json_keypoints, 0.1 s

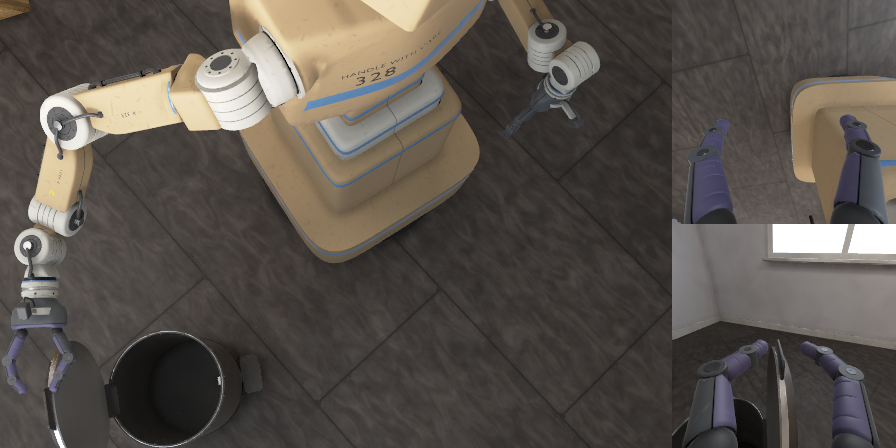R 223 -812 643, 87 -50 -6, -50 -87 1, 37, tips 0 -27 145, 0 27 146. L 256 280 478, 0 0 -100, 0 -100 0, 126, tips 0 75 146, 0 -74 147. Camera 485 -386 1875, -18 12 -98, 54 84 1
{"right": {"points": [119.2, -752.9, 651.1, 237.3, -787.7, 642.9, 208.8, -837.3, 643.8], "thumb": [0.0, -27.1, 145.4], "index": [0.0, 26.7, 146.4]}, "left": {"points": [256.4, 279.9, 598.4, 256.4, 206.8, 478.4, 256.4, 352.9, 478.4], "thumb": [0.0, 74.6, 146.0], "index": [0.0, -74.1, 146.5]}}

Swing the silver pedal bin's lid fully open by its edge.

{"right": {"points": [84.6, -734.4, 671.5, 203.2, -768.0, 665.3, 175.0, -818.3, 666.1], "thumb": [0.0, -27.3, 145.4], "index": [0.0, 27.2, 146.3]}, "left": {"points": [256.5, 279.8, 598.5, 256.6, 206.7, 478.5, 256.6, 352.8, 478.5]}}
